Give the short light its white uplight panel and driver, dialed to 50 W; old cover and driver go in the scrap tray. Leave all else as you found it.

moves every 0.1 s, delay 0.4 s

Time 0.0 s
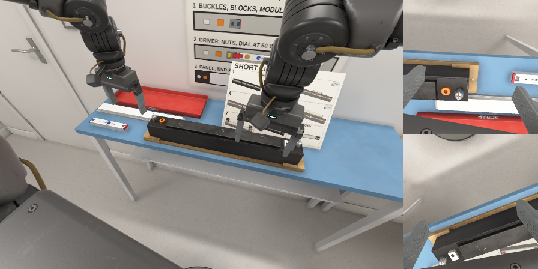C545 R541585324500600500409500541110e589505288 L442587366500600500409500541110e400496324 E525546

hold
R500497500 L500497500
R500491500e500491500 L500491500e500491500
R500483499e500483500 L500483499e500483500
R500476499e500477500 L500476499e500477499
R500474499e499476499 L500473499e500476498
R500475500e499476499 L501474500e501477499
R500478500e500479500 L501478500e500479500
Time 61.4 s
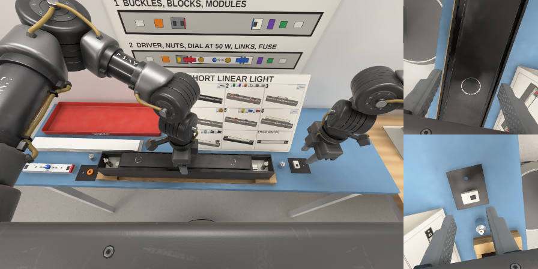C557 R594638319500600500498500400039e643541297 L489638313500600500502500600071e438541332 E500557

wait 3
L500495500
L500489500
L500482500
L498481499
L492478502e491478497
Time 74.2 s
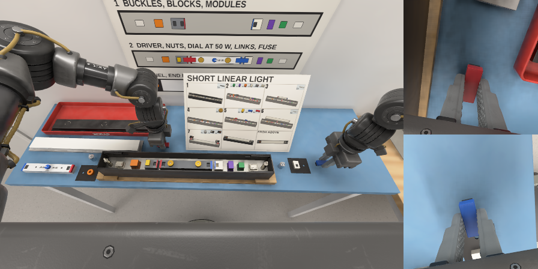C556 R616652318500600499498499400017e652548282 L464654338500600500501500600017e414550329 E500557

L500500500
R499499500
hold
hold
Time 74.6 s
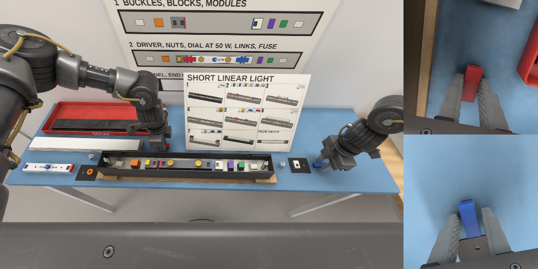C556 R616656318500600500498500400027e652551283 L464656338500600500502500600027e414552329 E500557

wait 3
R500496500 L500492500
R500492500 L500483500
R500488500 L500471500
R500486499 L500462499
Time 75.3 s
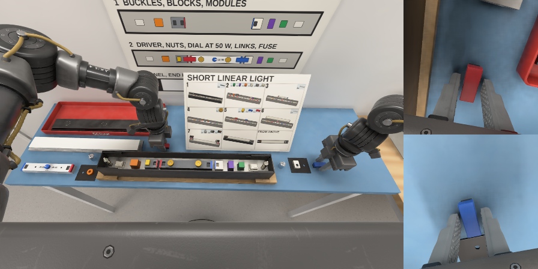C556 R616656318500600500498500400027e652551283 L464656338500600500502500600027e414552329 E500557

R500484499 L499454500e494465497
R500484500 L501451498500500500505e495460496
R500484500 L506456488
R500484500 L511464476
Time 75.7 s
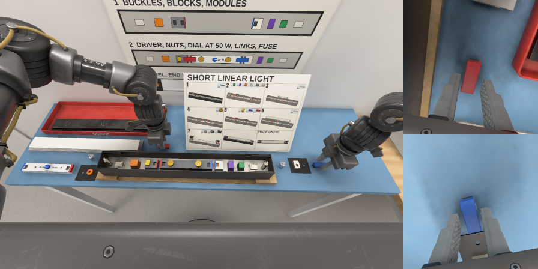C557 R616653318500600500499500400027e652550282 L464649338500600500502500600027e413547329 E500557

R500484499 L516480464
R500484500 L520494457
R500484500 L519503458
R500485500 L516507464
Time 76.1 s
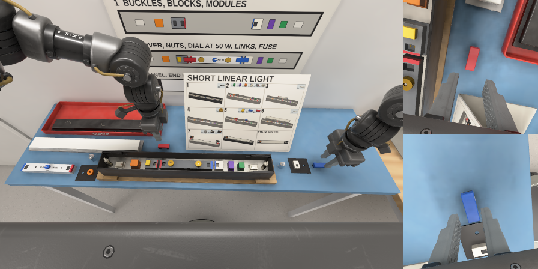C556 R616647318500600500498500400027e653547281 L465631336500600500502500600032e411533328 E500557

R500489500 L510510477
R499492501 L506511487
R499496500 L502507495
L500503499
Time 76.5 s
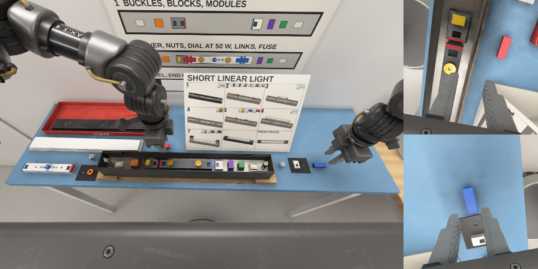C556 R616640318500600500499500400027e654545279 L472626320500600500502500600032e418530329 E500557

hold
hold
hold
L500506500
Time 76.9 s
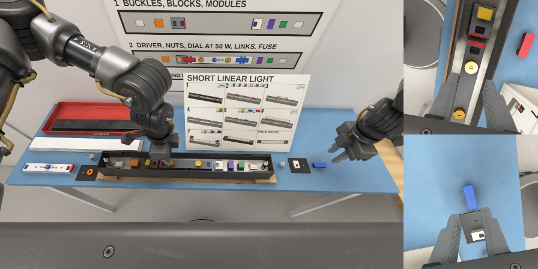C556 R616636318500600500498500400027e654543278 L475630313500600500502500600032e424534331 E500557

L500513500
L499520500e503514502
L500523500
L500522500
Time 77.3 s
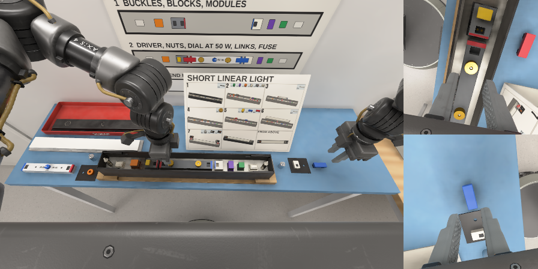C556 R616636318500600500498500400027e654543278 L475630313500600500502500600032e423534331 E500557

L500517500
L499513500
L500509499
L500505500
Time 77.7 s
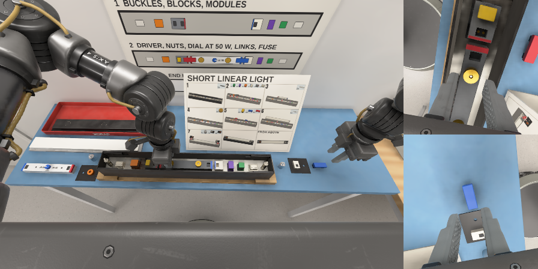C556 R616637318500600500498500400027e654544278 L475639313500600500502500600032e425540331 E500557

hold
hold
L500500500500500500480
hold
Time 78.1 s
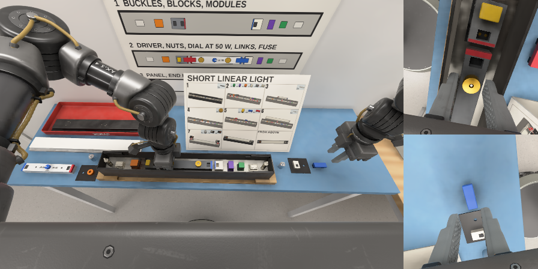C556 R616637318500600500498500400027e654544278 L475644313500600500502500600032e425546332 E500557

hold
hold
hold
hold
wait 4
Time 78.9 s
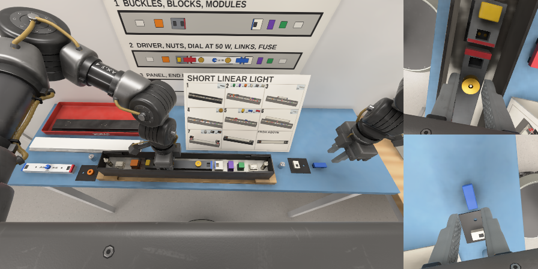C556 R616637318500600500498500400027e654544278 L475644313500600500502500600022e425546332 E500557

L500499500500481500500
L500499500500461500500
L500499500500452500500e499502500
L500499500500452500500
L500499500500452500500
L500499499500456500500
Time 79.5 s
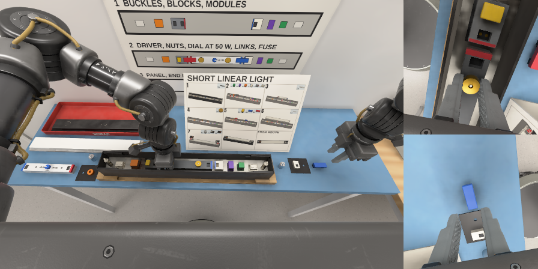C556 R616637318500600500498500400027e654544278 L475644313500600500492500600020e425546332 E500557

L500499499500472500500
hold
hold
L500500499500500500500
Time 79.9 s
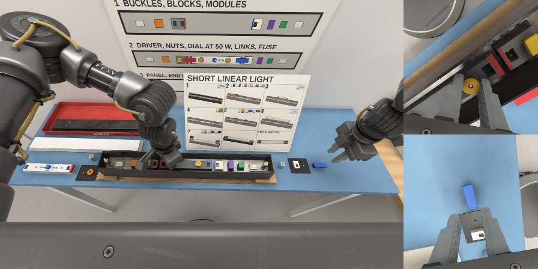C557 R616637318500600500498500400027e654544278 L475644313500600500430500571020e424548331 E500557

hold
L500499499500501500515
L500499499500504500508e503496500
Re500501500 L500499499500517500500e503495500
L500499500500536500500
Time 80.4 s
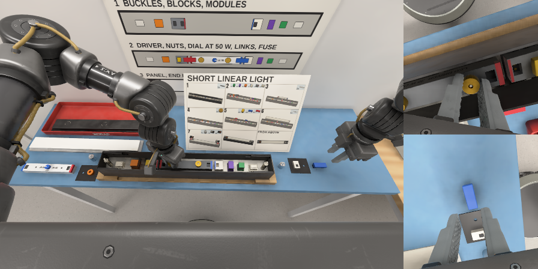C557 R616637318500600500498500400027e654544278 L475644313500600500414500552020e424549331 E500557

L500500501500549500500
L499500501500553500500
L499500500500554500500e503495501
L500500500500554500500
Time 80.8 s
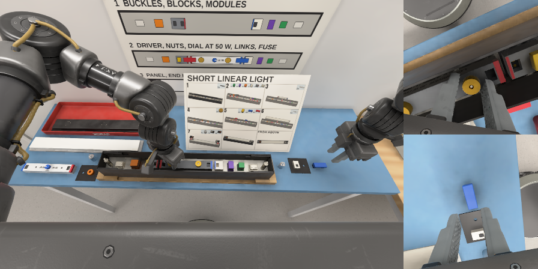C556 R616637318500600500498500400027e654544278 L475644313500600500425500566028e424548331 E500557

L500500500500554500500
L500500500500554500500e502496501
L500500500500554500500
L500500500500554499500
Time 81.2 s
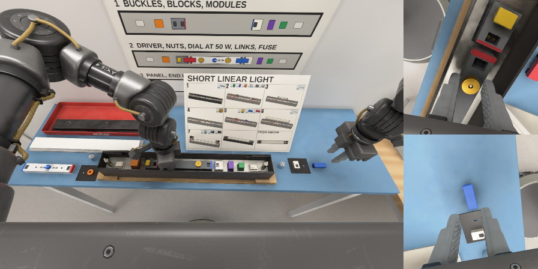C557 R616637318500600500498500400027e654544278 L475644313500600500492500600028e425547331 E500557

L499500499500554500500e502497500
L499499499500554500500
L500499500500554500500e504494500
L501499500500554499500
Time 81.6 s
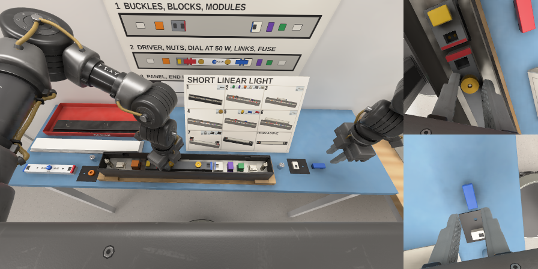C556 R616638318500600500499500400027e654544279 L475646313500600500565500576028e426546332 E500557

L500501500500554500500
L499500500500555500500e503496500
L500500500500554500500
L500500500500554499500
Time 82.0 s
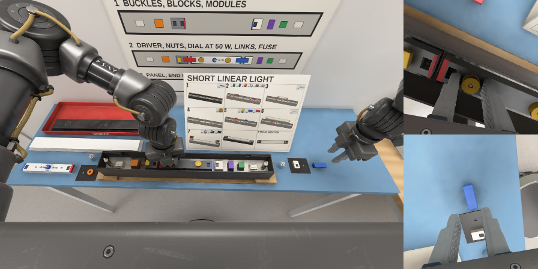C556 R616637318500600500498500400027e654544278 L475644313500600500600500508028e426543332 E500557

L500500500500554500500e503495500
L499499500500554500500
L500500500500554500500
L500500500500554500500
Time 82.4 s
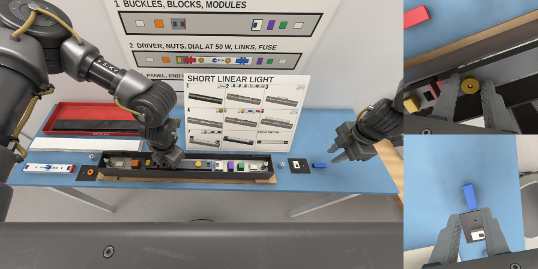C556 R616637318500600500498500400027e654544278 L475644313500600500576500435028e428542332 E500557

L500500500500554500500e504494500
L500500500500554500500
L500500500500554500500
L500500499499554500500
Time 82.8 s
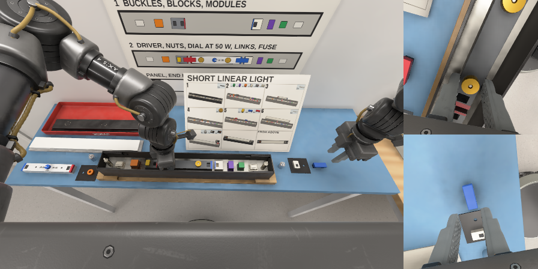C556 R616637318500600500498500400027e654544278 L475644313500600500507500400028e428540332 E500557

L499499500499554500500e503495499
Re499498501 L499500500500554500500
L500500500500540500484
L500499500500517500500
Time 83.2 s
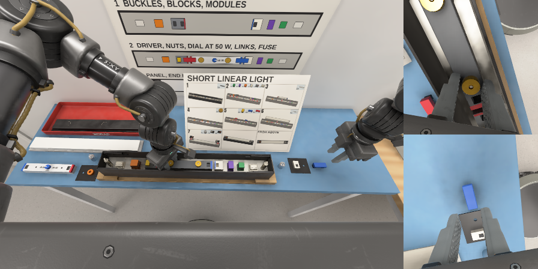C556 R616637318500600500498500400027e654544278 L475644313500600500435500424028e430538332 E500557

L500500500500490500500
L500500500500465500500
L500500500500451500500
L500500500500446500500e498504500
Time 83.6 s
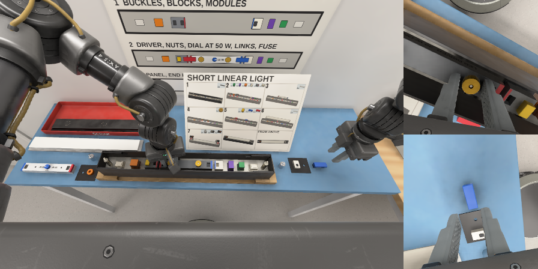C556 R616636318500600500498500400027e654543278 L475643313500600500402500479026e431536332 E500557

L500500500500445500500
L500500500500446500500
L500500500500446500500e499503500
L500500500500446500500
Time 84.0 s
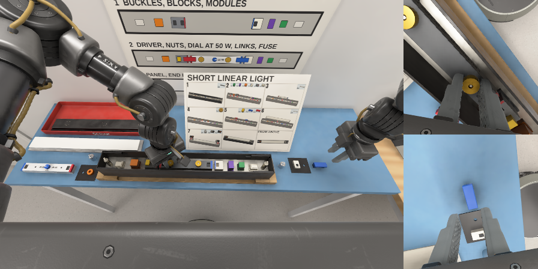C556 R616636318500600500498500400027e654543278 L475643313500600500425500434020e430537332 E500557

L500500500500446500500
L500500500500446500500
L500500500500446500500e498502500
L500500500500446500500
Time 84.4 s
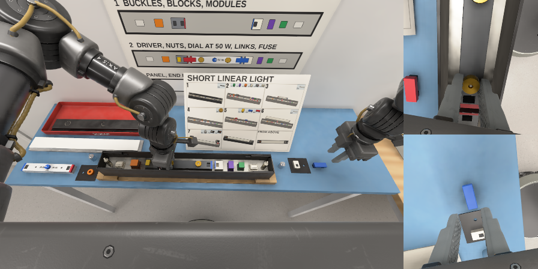C556 R616637318500600500498500400027e654543278 L475644313500600500494500400020e429539332 E500557

L500500500500445500500
L500500500500446500500
L500500500500446500500e499502500
L500500500500446500500
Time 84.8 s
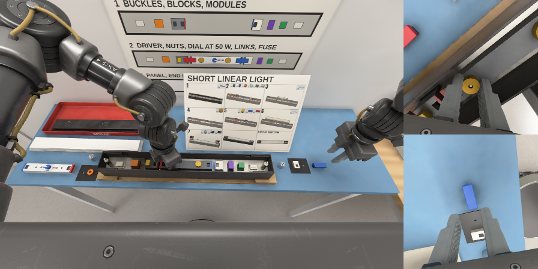C556 R616637318500600500498500400027e654543278 L475644313500600500567500425020e427541332 E500557

L500500500500446501500
L500500500500446501500
L500500500500445500500e500503499
L500500500500446500500
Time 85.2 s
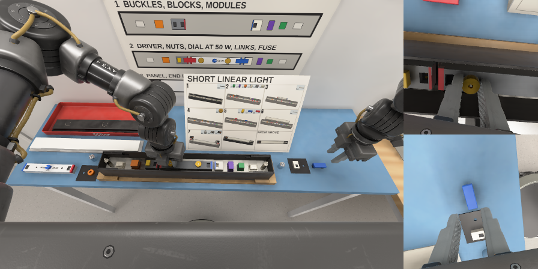C556 R616637318500600500498500400027e654544279 L475645313500600500600500495020e426543332 E500557

L500500500500446500500
L500500500500446500500
L500500500500446500500e500503500
L500501500500445500500
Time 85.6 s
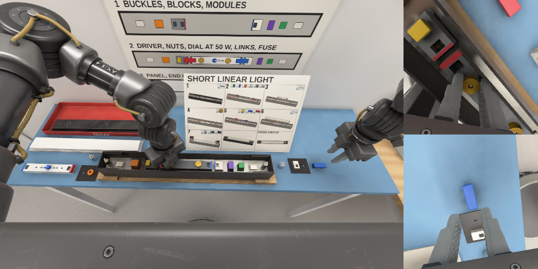C556 R616637318500600500498500400027e654543279 L475643313500600500574500567020e426544332 E500557

L500501500500446500500
L500501500500446500500e500503500
L500501500500446500500
L500501500500446500500
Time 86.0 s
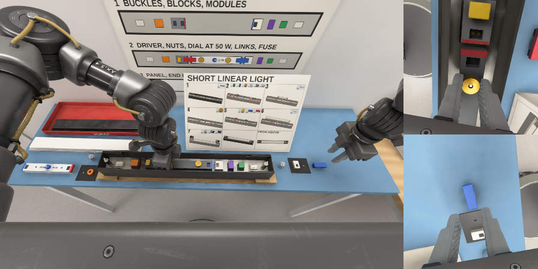C556 R616637318500600500498500400027e654543278 L475644313500600500504500600020e425546332 E500557

L500501500500458500500
L500501500500478500500
hold
hold
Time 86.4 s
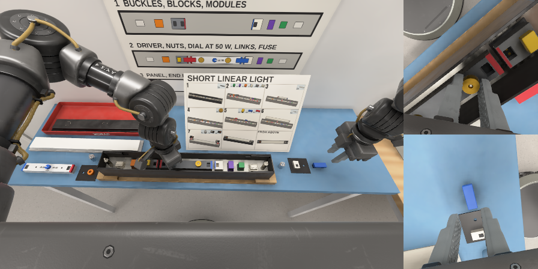C556 R616637318500600500498500400027e654543279 L475644313500600500433500574020e424547332 E500557

hold
L500501500500503500515
L500501500500509500508
L500501500500528500500
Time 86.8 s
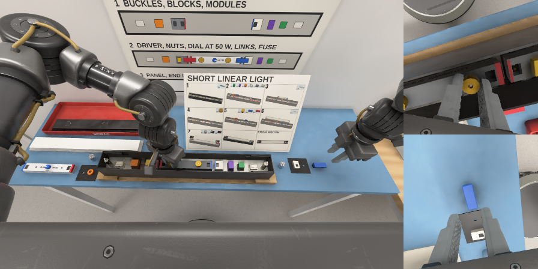C556 R616637318500600500498500400027e654543279 L475644313500600500414500551020e424548331 E500557

L500500499500546500500e503494501
L500500499500555500500
L500500500500557500500
L500500500500557500500
L499500500500557500500e503495501
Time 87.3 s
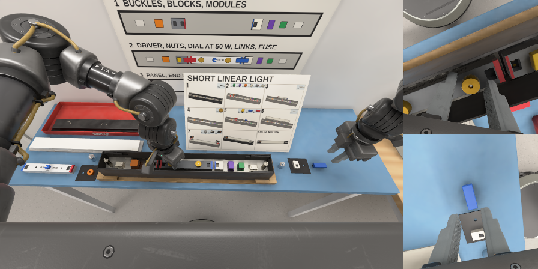C557 R616637318500600500498500400027e654543278 L475644313500600500431500572028e424548331 E500557

L499500500500557500500
L500500500500558500500
L500500499500557500500e504497500
L500499500500557500500
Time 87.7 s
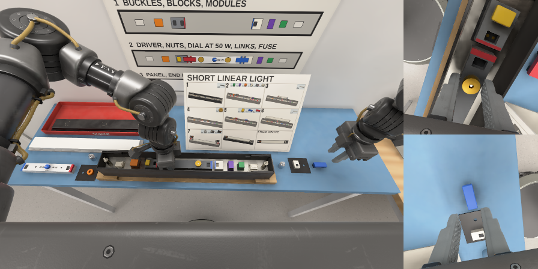C556 R616636318500600500498500400027e654543278 L475643313500600500496500600028e425546332 E500557

L500499500500557500500e503495500
L500500500500557500500
L500500500500557500500e503496500
L500500500500557499500
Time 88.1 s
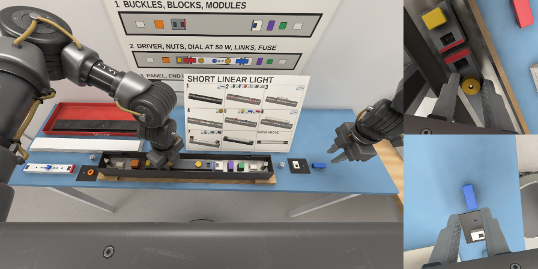C556 R616637318500600500498500400027e654543279 L475644313500600500571500570028e426545332 E500557

L499500500500558500500e503495500
L499500500500557500500
L500500500500557500500
L500500500500557500500e502496500
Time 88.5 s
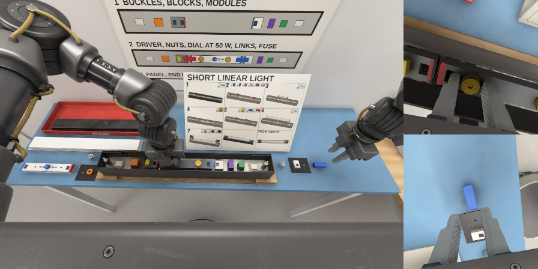C556 R616636318500600500498500400027e654543278 L475643313500600500600500495028e427542332 E500557

L500499500500557500500
L500500500500557500500e503494500
L500500499499558500500
L500500500500557500500
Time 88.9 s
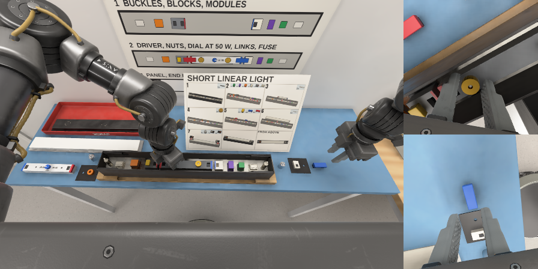C556 R616637318500600500498500400027e654543278 L475644313500600500563500423028e428541332 E500557

L500500500500557500500e503495500
L500500500500557500500
L500499500499557500500
L499500500499553500484
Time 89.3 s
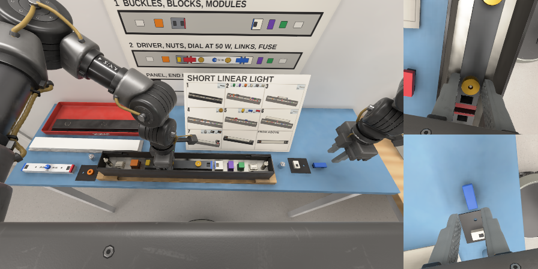C556 R616636318500600500498500400027e654543278 L475644313500600500485500401028e429539332 E500557

L499500500500531500500
L500500500500504500500e502497500
L500500500500476500500e501499500
L500500500500454500500
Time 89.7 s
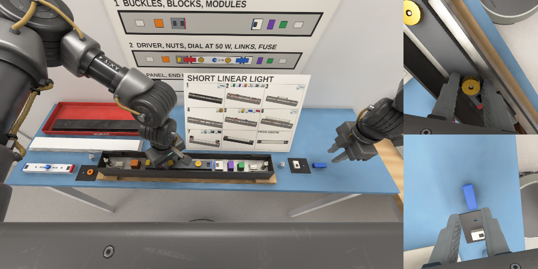C556 R616637318500600500498500400027e654543278 L475644313500600500417500444028e430538332 E500557

L500500500500444500500
L500500500500442500500
L500500500500444500500e498503500
L500500500500443500500
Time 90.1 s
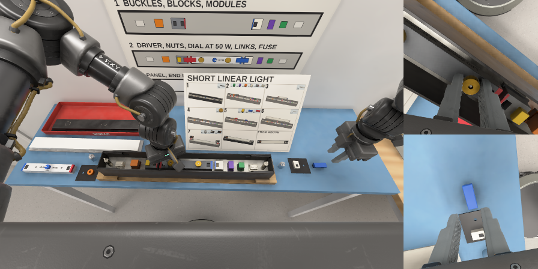C556 R616637318500600500498500400027e654543278 L475644313500600500415500448021e430538332 E500557

L500500500500442500500
L500500500500442500500e498502500
L500500500500443500500
L500500500500443500500
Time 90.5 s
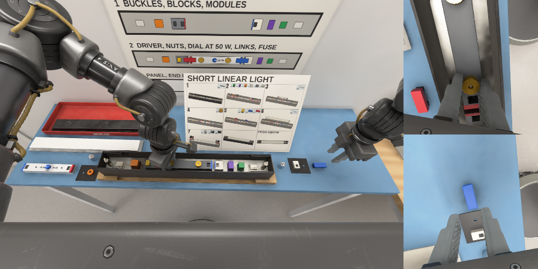C556 R616637318500600500498500400027e654543279 L475644313500600500481500402021e428540332 E500557

L500500500500443500500
L500500500500444500500
L500500500500443500500e500501500
L500500500500443500500
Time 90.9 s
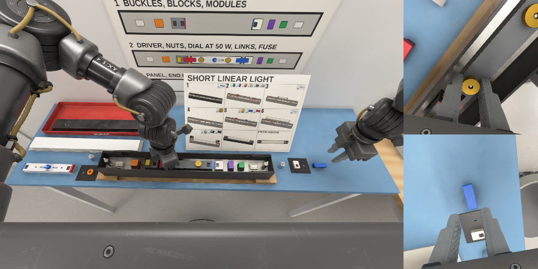C556 R616636318500600500498500400027e654543278 L475644313500600500551500414021e428540332 E500557

L500500500500443500500
L500500500500443500500
L500500500500443500500
L500500500500442500500e500503500
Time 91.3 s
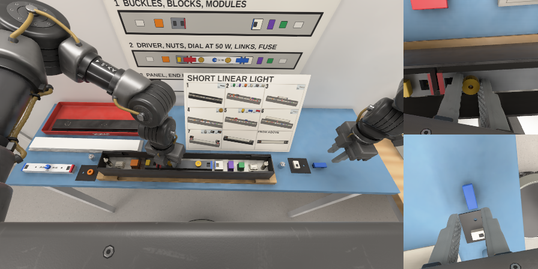C556 R616637318500600500498500400027e654543278 L475644313500600500598500480021e427542332 E500557

L500500500500443500500
L500500500499443500500
L500500500499443500500
L500500500500443500500e500503500
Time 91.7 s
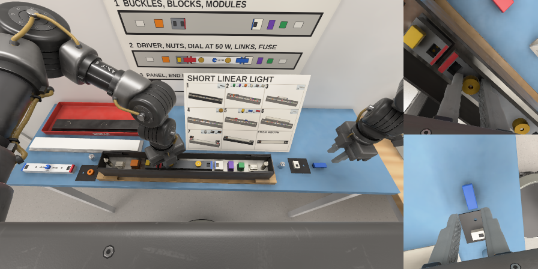C556 R616637318500600500498500400027e654543278 L475644313500600500581500559021e426545332 E500557

L500500500500444500500
L500500500500444500500
L500500500500443500500e499503500
L500500500500446500500
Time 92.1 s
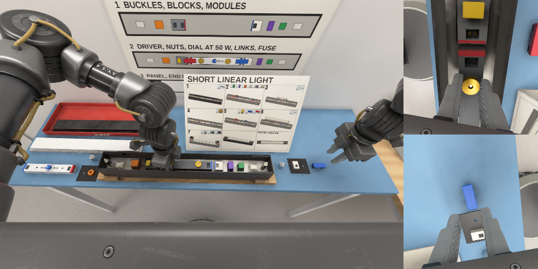C556 R616638318500600500498500400027e654543279 L475645313500600500511500599021e425547332 E500557

L500500500500466500500
L500500500500487500500
hold
hold
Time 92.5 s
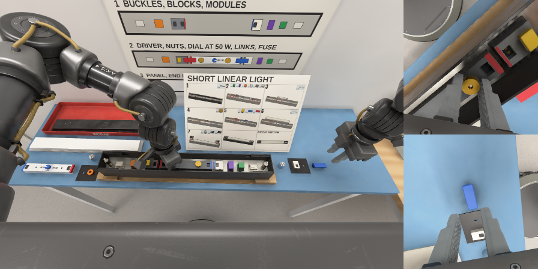C556 R616637318500600500498500400027e654543278 L475644313500600500434500576021e424548331 E500557

L500500500500503500514
L500500500500509500507
L500499500500526500500
L500499500500544500500e502494501
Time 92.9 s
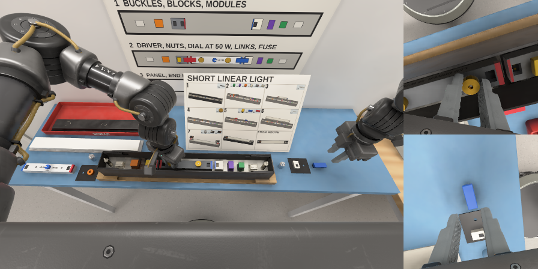C556 R616637318500600500498500400027e654543278 L475644313500600500415500552021e424548331 E500557

L500500499500554500500
L500500499500555500500
L500500500500556500500
L499500500500556500500e503495501
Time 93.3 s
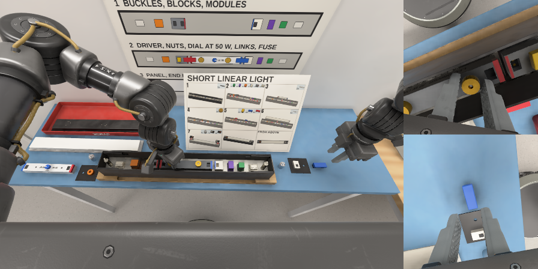C556 R616637318500600500498500400027e654543278 L475644313500600500425500566028e424548331 E500557

L499500500500556500500
L500500500500556500500
L500500500500555500500
L500500500500555500500e504495500
